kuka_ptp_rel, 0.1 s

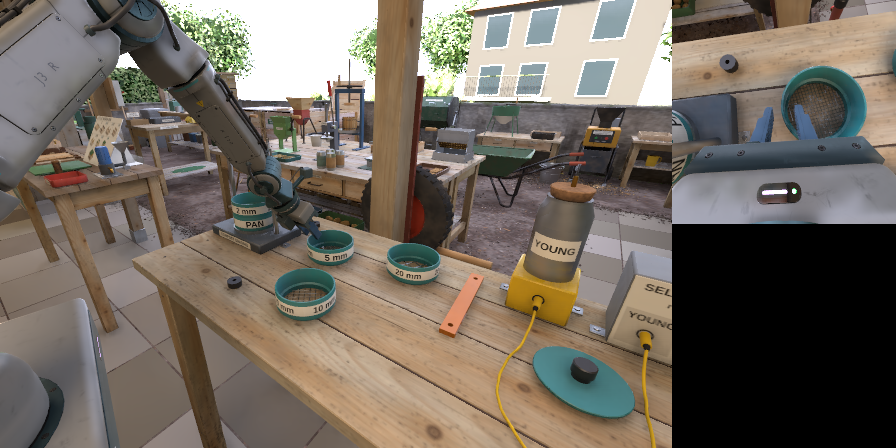R joints -39 47 -15 101 71 -3 131, 650 267 57, 58 10 -81, 16 -99 0, 30. Torso joints 582. Base. Camera 220 -355 408, 58 71 -40, 77 -64 -1

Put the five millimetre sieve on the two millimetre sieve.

PTP_REL {A1 0.43, A2 0.92, A3 0.36, A4 -0.91, A5 -0.11, A6 -0.10, A7 0.00}
